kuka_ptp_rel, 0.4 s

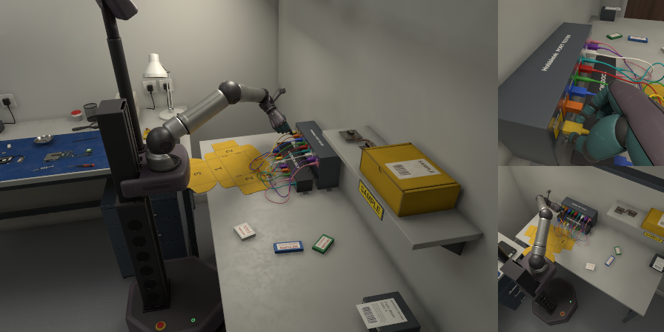R joints -23 69 37 53 96 -93 -11, 671 262 979, 57 -9 -82, -8 -100 5, 5, tips 15 33 124, 16 61 126, 7 45 64, -10 43 57, -22 41 52. Torso joints 725. Base. Camera 205 -1341 1819, 13 84 -53, 98 -17 -4

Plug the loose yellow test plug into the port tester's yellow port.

PTP_REL {A1 0.07, A2 0.01, A3 0.02, A4 0.09, A5 -0.03, A6 0.18, A7 0.19}
GRIP(0.0)
SET_thumb({thumb_x 1.7, thumb_y 12.6, thumb_z -4.8})
SET_index({index_x 2.6, index_y -11.7, index_z -5.2})
SET_ring({ring_x 0.1, ring_y -0.1, ring_z -1.0})
